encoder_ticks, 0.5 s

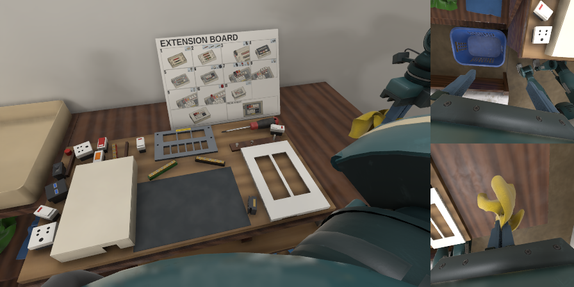R joints 75 117 -81 94 96 -86 -2, 194 -650 160, -2 -1 -100, -35 -94 1, 3. L joints 55 63 -44 115 82 -109 15, 398 310 164, -1 -1 -100, -50 -87 1, 110. Torso joints 381. Base. Head -34 46. Camera 96 -45 510, 58 -39 -72, -55 -83 0
2904,3382,1125,3120,3135,1069,2025,3,2672,2764,1545,3361,2982,811,2219,110,381,0,0,2048,1665,2568

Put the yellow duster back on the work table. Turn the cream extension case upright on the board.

2892,3363,1012,3112,3131,1193,2026,0,2672,2764,1545,3361,2982,811,2219,110,381,0,0,2048,1666,2568
